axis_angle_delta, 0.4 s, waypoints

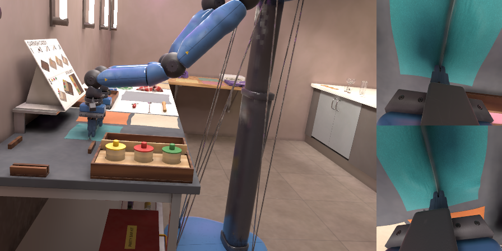R 587 -88 869, 1 0 -100, 99 -14 1, 2. L 608 71 869, 1 0 -100, -99 14 -1, 2. Base. Camera 513 1397 1286, -22 -94 -26, -98 20 10

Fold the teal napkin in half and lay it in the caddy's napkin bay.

right position: -0.2 0.0 4.0; rotation: -0.24 -0.97 0.02 3.8; gripper: 0.3
left position: -0.2 -0.1 4.0; rotation: -0.08 -1.00 -0.01 3.6; gripper: 0.3
base: 0.0 0.0 0.0
